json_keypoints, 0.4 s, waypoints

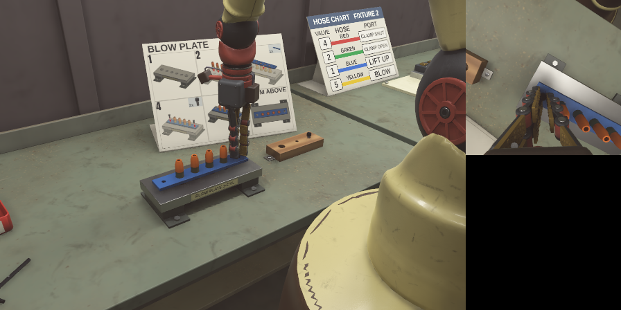R 509 -291 948, 0 0 -100, -20 98 -1, 10. Base. Camera 34 384 1392, 51 -71 -49, -81 -58 0
{"arm": {"points": [508.7, -290.6, 1067.8, 512.0, -305.9, 947.9, 506.1, -276.4, 947.7]}, "base": [0.0, 0.0, 0.000]}

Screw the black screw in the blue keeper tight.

{"arm": {"points": [507.5, -290.0, 1067.0, 512.0, -312.7, 947.1, 503.4, -268.2, 946.9]}, "base": [-0.1, 0.0, 0.000]}
